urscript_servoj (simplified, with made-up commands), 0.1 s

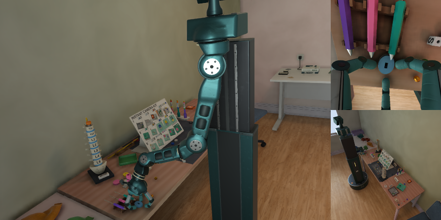R joints 70 9 67 36 -51 118, 260 -339 1, 0 0 -100, -91 42 0, 47, tips 0 -32 137, 27 16 137, -27 16 137. Torso joints 768. Base. Camera 991 380 841, -78 -53 -33, -53 84 -12
servoj([1.2143, 0.1487, 1.1724, 0.6265, -0.8863, 2.0638])
rq_move(174)
set_thumb([0.000, -0.032, 0.137])
set_index([0.027, 0.016, 0.137])
set_middle([-0.027, 0.016, 0.137])
set_torso([0.768])
set_base([0.000, 0.000, 0.0000])

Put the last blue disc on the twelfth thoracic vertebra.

servoj([1.2126, 0.1490, 1.1717, 0.6258, -0.8851, 2.0654])
rq_move(178)
set_thumb([0.000, -0.030, 0.137])
set_index([0.025, 0.014, 0.137])
set_middle([-0.025, 0.014, 0.137])
